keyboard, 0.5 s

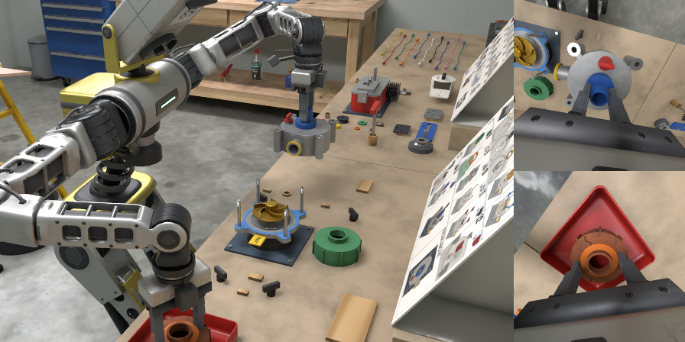R -135 672 730, 0 100 0, 80 0 61, 65. L 123 497 1315, 0 100 0, 39 0 92, 31. Base. Camera 728, 0 45 89, 100 0 0

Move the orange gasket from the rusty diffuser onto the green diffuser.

R> d4 r28 w4 x2 L> x10
